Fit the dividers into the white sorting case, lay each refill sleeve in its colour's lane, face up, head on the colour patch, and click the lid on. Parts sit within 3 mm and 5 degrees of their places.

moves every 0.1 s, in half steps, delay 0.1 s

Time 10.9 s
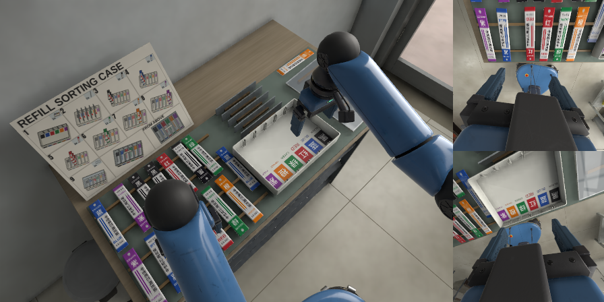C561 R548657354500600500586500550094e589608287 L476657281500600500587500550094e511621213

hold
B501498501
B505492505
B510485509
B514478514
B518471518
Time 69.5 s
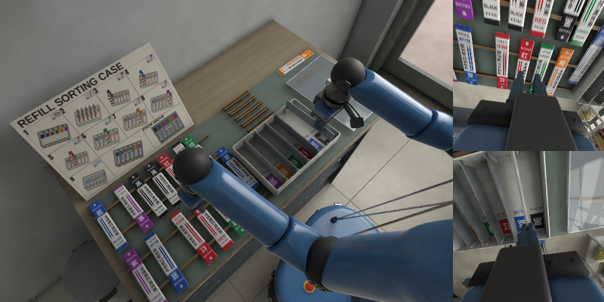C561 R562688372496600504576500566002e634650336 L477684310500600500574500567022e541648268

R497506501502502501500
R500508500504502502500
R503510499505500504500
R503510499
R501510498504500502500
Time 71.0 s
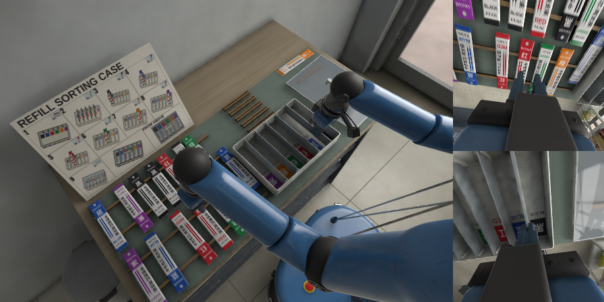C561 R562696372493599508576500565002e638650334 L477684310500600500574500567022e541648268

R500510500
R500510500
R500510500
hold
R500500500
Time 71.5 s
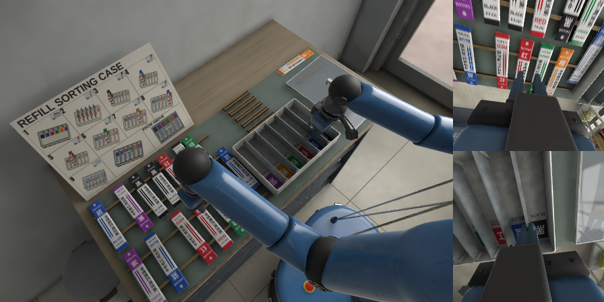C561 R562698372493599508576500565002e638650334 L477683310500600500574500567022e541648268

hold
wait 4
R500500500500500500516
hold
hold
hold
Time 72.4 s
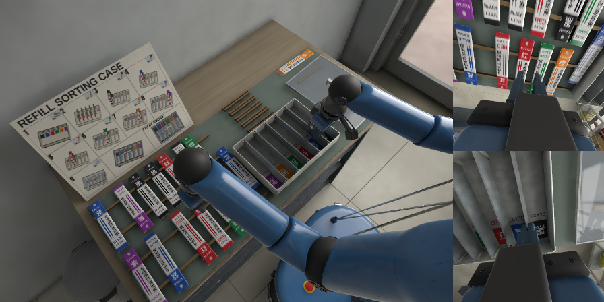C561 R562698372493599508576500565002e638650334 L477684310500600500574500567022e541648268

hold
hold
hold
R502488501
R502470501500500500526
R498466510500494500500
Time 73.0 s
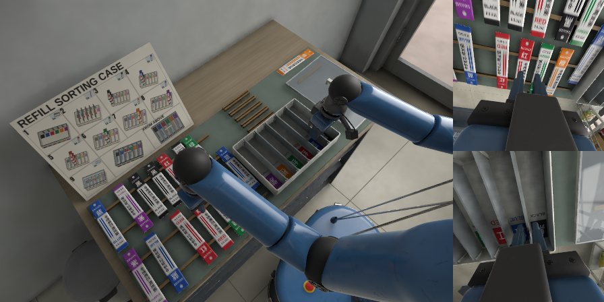C561 R562696372493599508576500565018e638650334 L477684310500600500574500567022e541648268

R493472525498484499500
R488482549498470499500
R481494575499456497500
R477500595497446497500
R475502604497440497500
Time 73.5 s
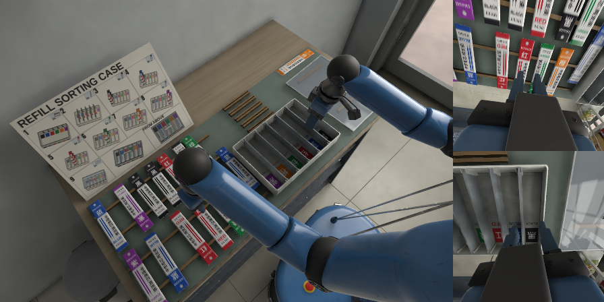C561 R559691385493600505555500584044e626650340 L477683310500600500574500567022e541648268

R475500609500436496500
R474500611502434496500
R474500611502434496500
R476500612502434496500
R475500613502434494500
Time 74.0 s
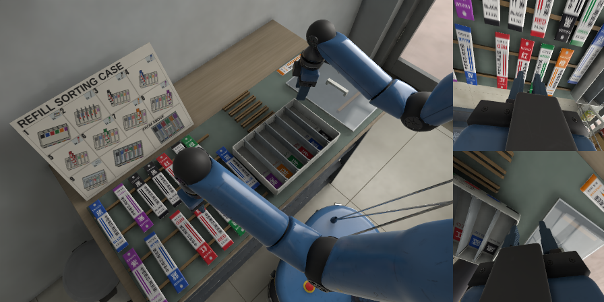C561 R552692415495600499496501600044e608644361 L477684310500600500574500567022e541648268

R474500611502434494500
R475500603503438497500
R479500589503448497500
R484498567503460497500
R488498543504474500500
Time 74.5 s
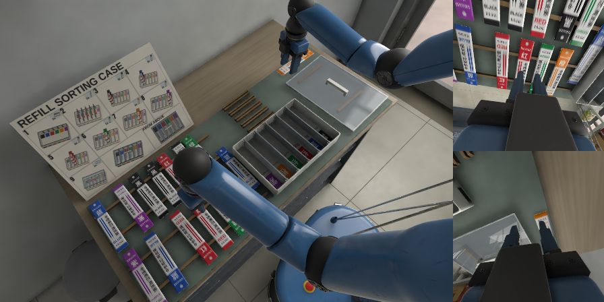C561 R546692443500600498444501583044e595630382 L477684310500600500574500567022e541648268

R493500521504486502500
hold
hold
hold
hold
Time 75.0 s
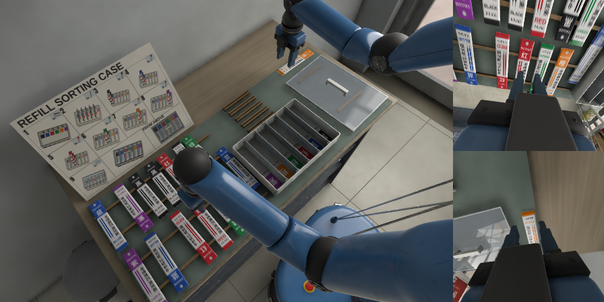C561 R545692447499600500436500577044e594629384 L477684310500600500574500567022e541648268

hold
hold
R498516499
R496536498
R496546498
R498548499
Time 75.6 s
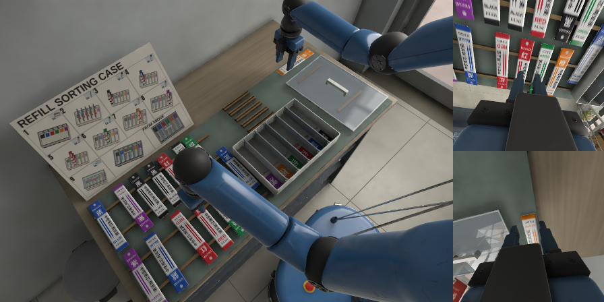C561 R544699447500600500436500577044e593628385 L477684310500600500574500567022e541648268

R498536499
R500522500
hold
hold
R501500498500500500460
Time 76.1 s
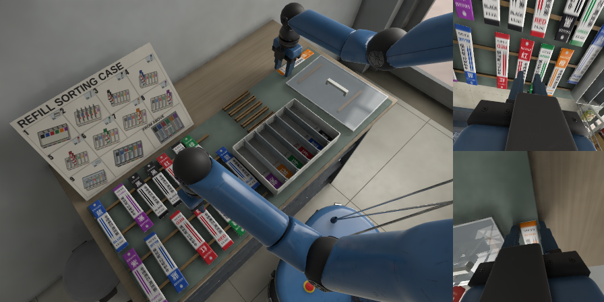C561 R544704447499600500436500577044e592626386 L477684310500600500574500567022e541648268

R501500498500500500460
R500500500500500500460
hold
R500498500500500500490
R500498500500500500490
R500500500500500500490
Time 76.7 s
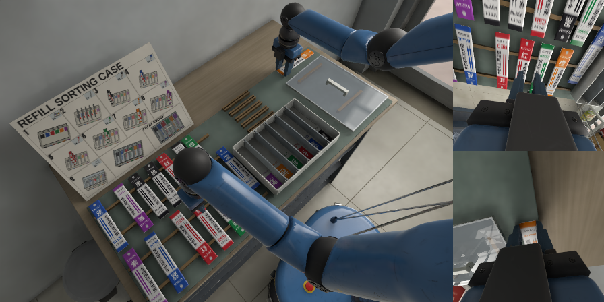C561 R544704447500600500436500577033e592626386 L477684310500600500574500567022e541648268

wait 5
R501478498
R498456495500502500500
R492440479500510500500
R485434459498522499500
R473452432498538499500
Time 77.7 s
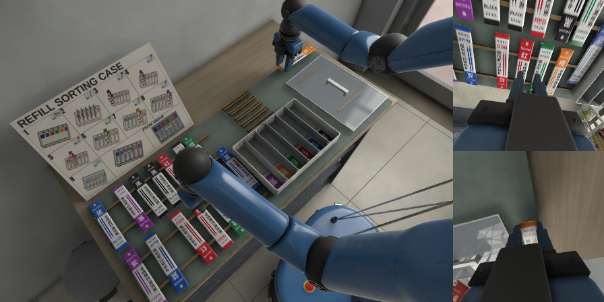C561 R543694444499600500441499581033e594631381 L477684310500600500574500567022e541648268

R462478405497552501500
R458494390497560501500
R455500387497562501500
R456502385499564502500
R456502385499564502500
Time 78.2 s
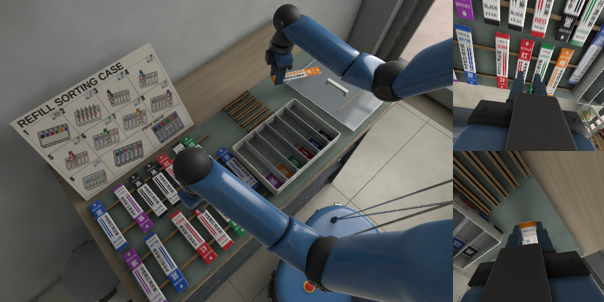C561 R532689417498600500489500599033e595639365 L477684310500600500574500567022e541648268

R453502386499564502500
R453502386499562502500
R456502385499562502500
R457500388499562502500
R459500398499558502500
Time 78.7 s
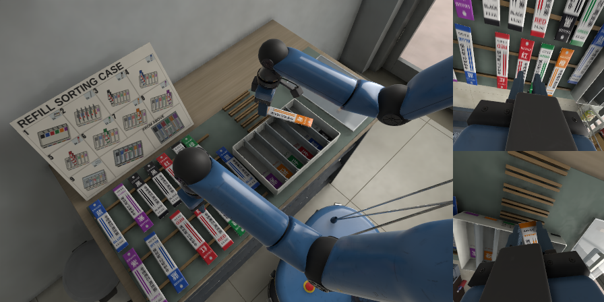C561 R519690385497600502548499588033e594641352 L477684310500600500574500567022e541648268

R465500413499550502500
R475500437499536502500
R484500461499522502500
R493500482497512501500
hold
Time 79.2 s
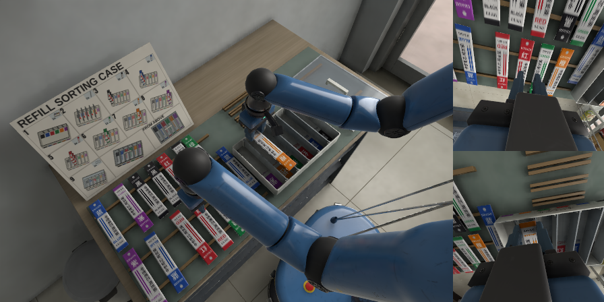C561 R512690367497600503575500566033e591641347 L477684310500600500574500567022e541648268

R499500502500500500500
hold
hold
hold
hold
R504502495508500508500
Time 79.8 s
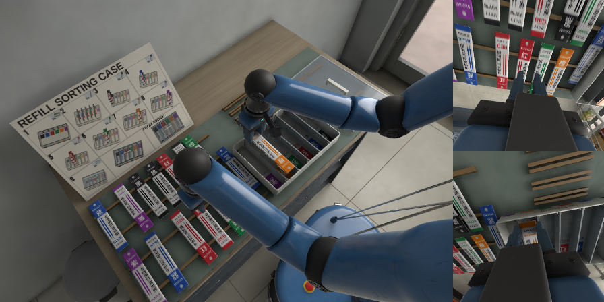C561 R512690367497600503576500565033e591641347 L477684310500600500574500567022e541648268

R508506492518500514500
R511508490523500518500
R510506487522500520500
R506508492516500513500
R503508497508500506500
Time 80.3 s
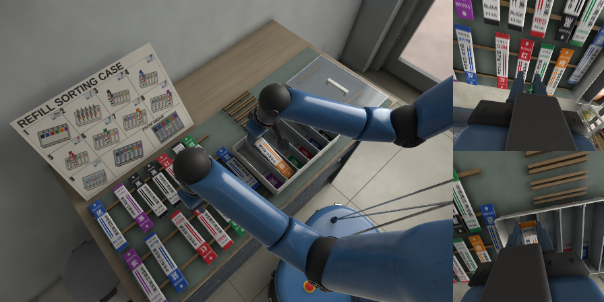C561 R514692364483597519576500565033e603646341 L477683310500600500574500567022e541648268

R500506500
R499502502500500500514
R500500500500500500511
hold
hold
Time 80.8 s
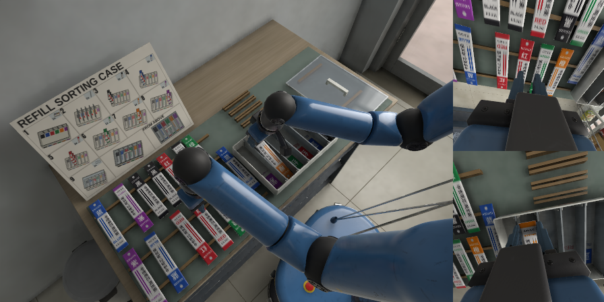C561 R514693364482596521576500565033e603646341 L477684310500600500574500567022e541648268

hold
hold
hold
hold
hold
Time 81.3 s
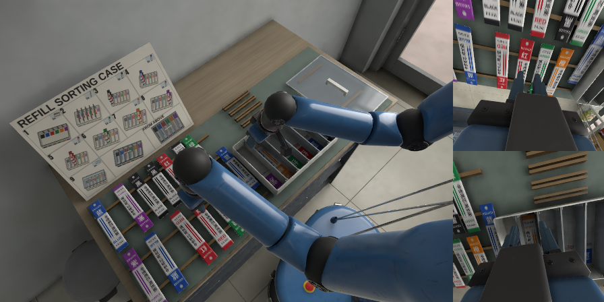C561 R514693364482596521576500565044e603646341 L477684310500600500574500567022e541648268

hold
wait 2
R502480501 L504502521500500500522
R508460506 L510506548500502500500
R529454519498500499500 L516512579
R553458534497500497500 L521516603500502500500
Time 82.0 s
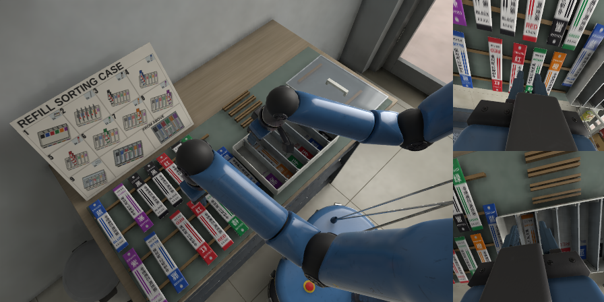C561 R517686366482596521576500565044e605647342 L479685320500600500575500566037e540647272

R578474551495500496500 L523518619500504500500
R596494561495500496500 L526518622
R605502565495500496500 L525518620502504501500
R605502565495500496500 L522516610502504501500
R605502565496500494500 L516512583
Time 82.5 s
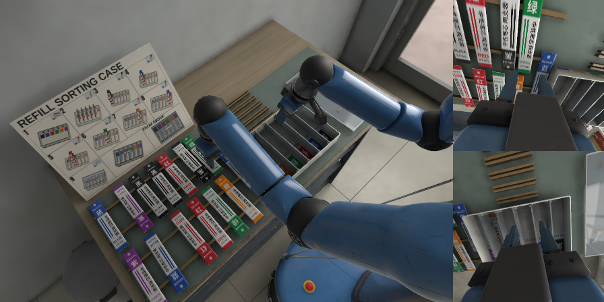C561 R542682382485598516576501565044e621650342 L486690352500600499577500564044e534640289

R603502564498500495500 L511508555
R603502564498502495500 L504504526
R605502565496502494500 L501498507
R605502565496500494500
R605502565496500494500
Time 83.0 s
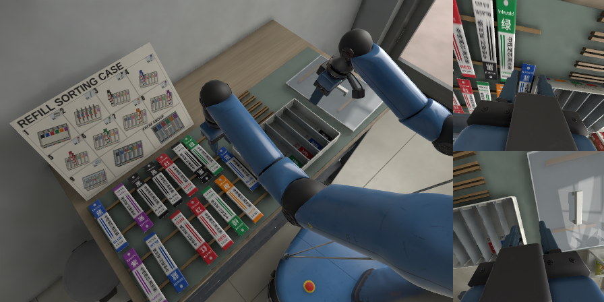C561 R571683400489599512576501565044e630650338 L487691359500600500577500564044e533637294

R605504565496500494500
R602504566498500495500
R599502562498500495500
R593500557496500494500 L500500500
R570500545
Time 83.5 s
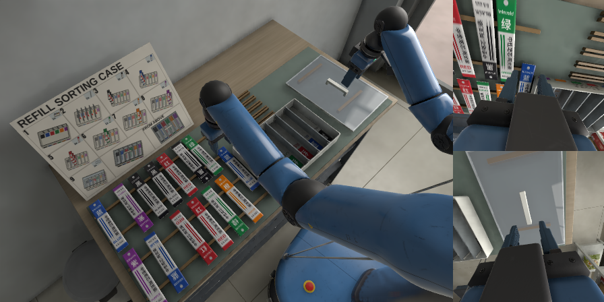C561 R598683417492599508575501566044e629650341 L487691359500600500577500564044e533637294

R545502528499502497500
R522502514
R507500505
R502498501501500498500
R500498500
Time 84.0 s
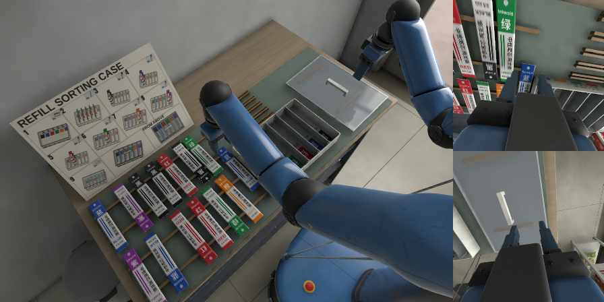C561 R604683421493599507576500565044e629650344 L487691359500600500577500564044e533637294

L500502500
L500514500
L500528500500502500500
R500500500 L499536497
L499538497
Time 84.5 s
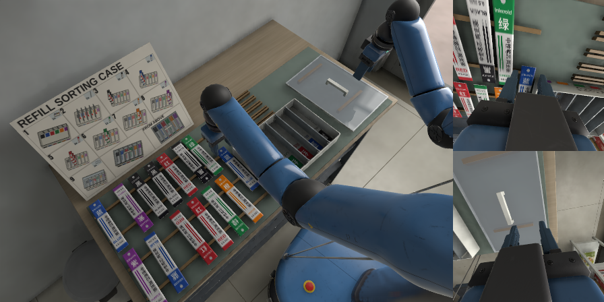C561 R604683421493599508576500565044e629650344 L487697359500600500578500563044e533637294

L500530500
L502516501
L502506501
hold
hold
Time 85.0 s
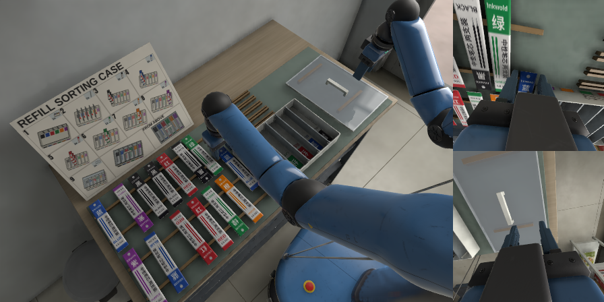C561 R604683421493599508576500565044e629650344 L487701359500600500578500563044e533637294

L498500499500500500460
L498500499500500500460
L500498500500500500460
hold
hold
L500500500500500500466
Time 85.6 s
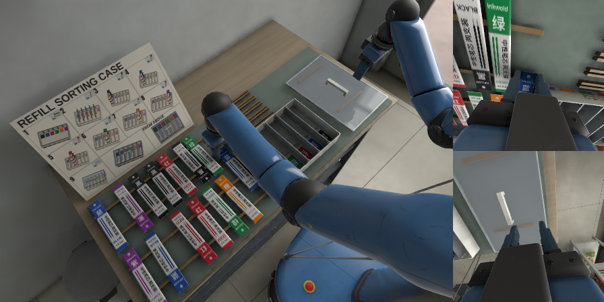C561 R604683421493599508576500565044e629650344 L487701359500600500578500563033e533637294

hold
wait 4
L501480498
L503456499500502500500
L511432500500510500500
L522420501500524500500
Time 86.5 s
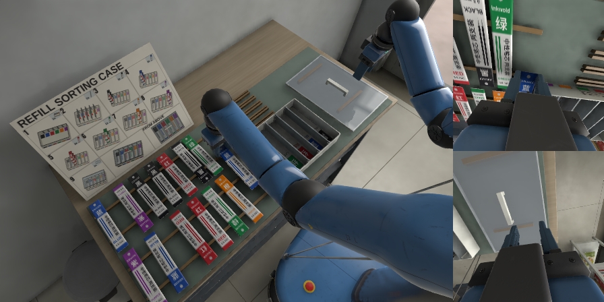C561 R604683421493599507576500565044e629650344 L487695359500600500579500562033e534638294

L539438500500546500500
L558468501500566500500
L569492501500580500500
L574502501500586500500
L575506502501586498500
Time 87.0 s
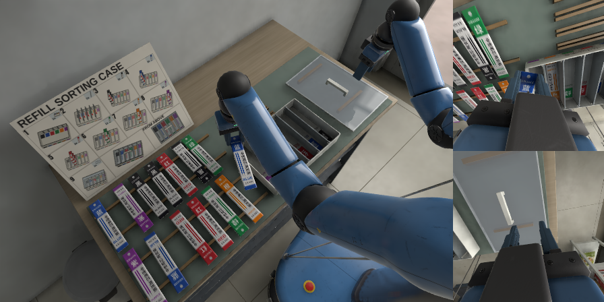C561 R604683421493599507576500565044e629650344 L502684360499600501600500510033e541641290

L574508501501586498500
L574508501500588500500
L574506499500588500500
L574506501501586498500
L575506502501586498500
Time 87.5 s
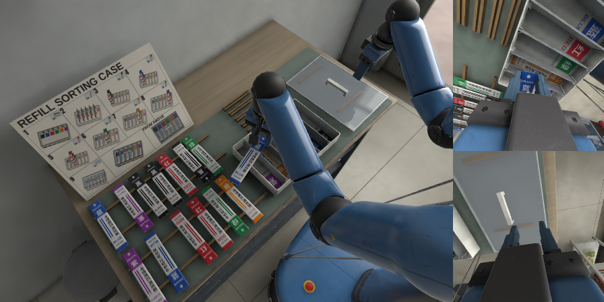C561 R604683421493599508576500565044e629650344 L522686360501600501573500432033e550645286

L576506500501586498500
L574506499501586498500
L574506501501586498500
L574508499499586497500
L574506499499588497500
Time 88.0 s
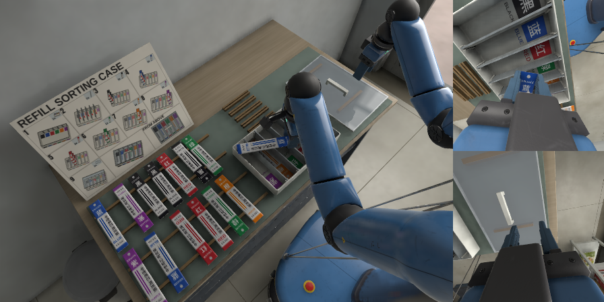C561 R604683421493599508576500565044e629650344 L543688360502600500499500400033e556646283

L574506501501586498500
L567506501501580498500
L559506499499570497500
L544502499498552499500
L528500501500532500500
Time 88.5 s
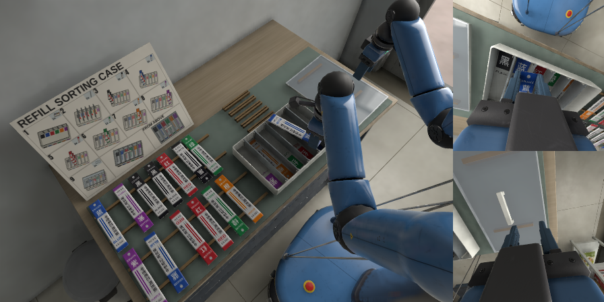C561 R604683421493599508576500565044e629650344 L562690360503600497431500427033e560646283

L513500501501514498500
L504500500501504498500
hold
hold
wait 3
L496502505492500494500
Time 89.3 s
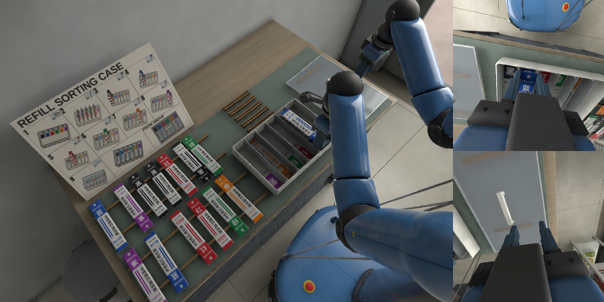C561 R604683421493599508576500565044e629650344 L564690360503600497424500435033e561646283

L492506508482500486500
L491508511477500482500
L491506511479500482500
L495506507488500488500
L497508501493500495500
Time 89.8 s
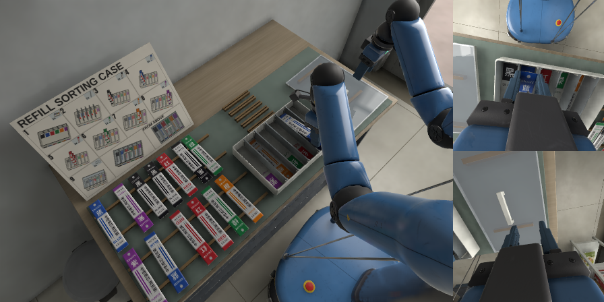C561 R604683421493600507576500565044e629650344 L562691363516597481424500435033e558642294

hold
L500500500500500500514
L500500500500500500511
L500500500
hold
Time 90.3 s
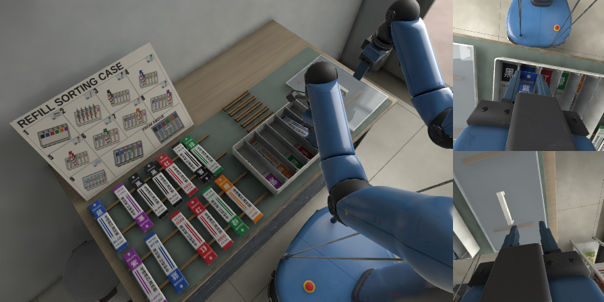C561 R604683421493599508576500565044e629650344 L562692363517596479424500435033e557641295

hold
hold
hold
hold
R500500500
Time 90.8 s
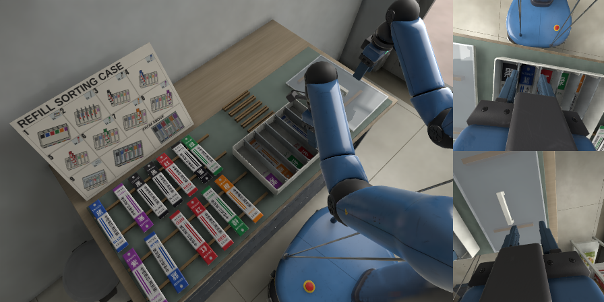C561 R604683421493599508576500565044e629650344 L562692363517596479424500435044e557641295

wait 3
L499488497502496501500
L494480493502488501500
L486486483500472500500
L477496473500456500500
L468502462502438501500
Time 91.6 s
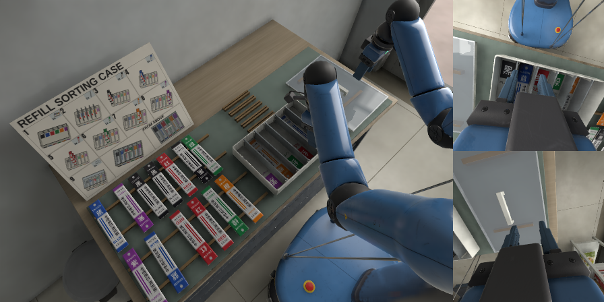C561 R604683421493599507576500565044e629650344 L559690359521596484439500421044e556644290

L460502457501424503500
L457502453501418503500
L457502453501416503500
L456502451499416502500
L455502452499418502500
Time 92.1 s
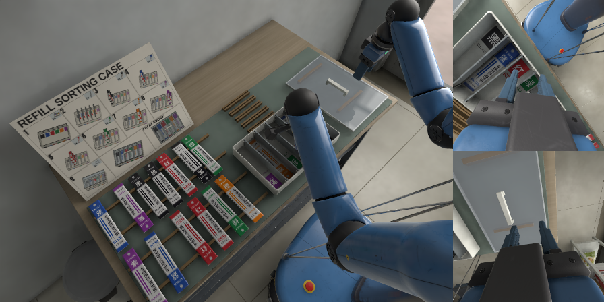C561 R604683421493599507576500565044e629650344 L547690346524597503513500401044e556649269

L453502452499418502500
L453502452497416503500
L451502451497416503500
L451502451497418503500
L452502449497418501500
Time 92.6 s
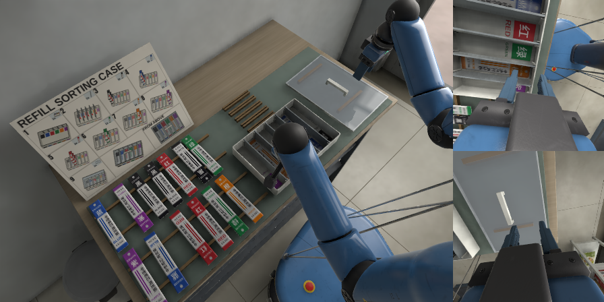C561 R604683421493599507576500565044e629650344 L535691334515598517575500434044e562650253

L450502448497416501500
L451502446497416501500
L451502446497418503500
L451502446496418500500
L451502446496418500500
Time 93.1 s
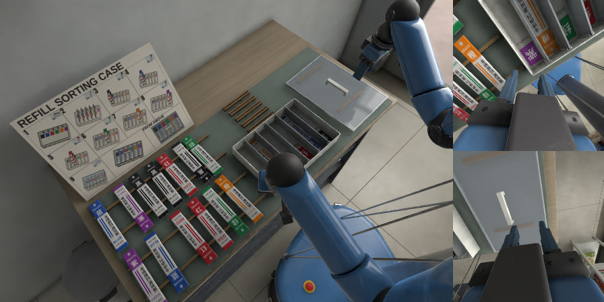C561 R604683421493599508576500565044e629650344 L522691320499598520600500508044e569649244

L456502451497424501500
L462502457498434499500
L473500467498452499500
L483500479497470501500
L491500490499484502500
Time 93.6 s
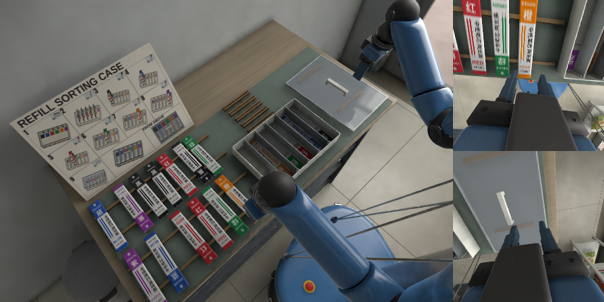C561 R604683421493599508576500565044e629650344 L512692308489598514577499564044e572649243

L496500498500496500500
hold
hold
hold
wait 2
L502514501
